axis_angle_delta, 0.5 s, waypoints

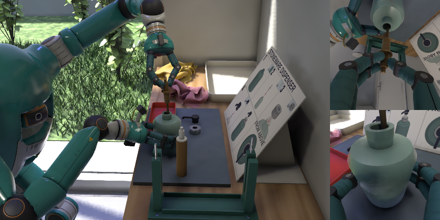R 559 62 68, 63 68 -38, 73 -69 0, 78, tips 0 -50 145, 12 45 146, -12 46 147. L 557 74 237, 33 -54 -78, 84 54 -1, 6, tips 0 12 145, 12 -8 146, -12 -14 147. Base. Camera 857 -875 651, -27 85 -45, 96 30 -2

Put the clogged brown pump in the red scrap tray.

right position: 0.0 -0.1 -0.3; rotation: -0.40 0.51 0.76 0.5; gripper: 6.4; thumb: 0.0 3.0 -0.4; index: 0.0 -2.4 -0.3; middle: 0.0 -2.4 -0.3
left position: -1.8 5.0 5.1; rotation: 0.10 -0.60 -0.79 10.8; gripper: 0.0; thumb: 0.0 -0.8 -0.3; index: 0.0 0.5 -0.2; middle: 0.0 0.8 -0.3
base: 0.0 0.0 0.0
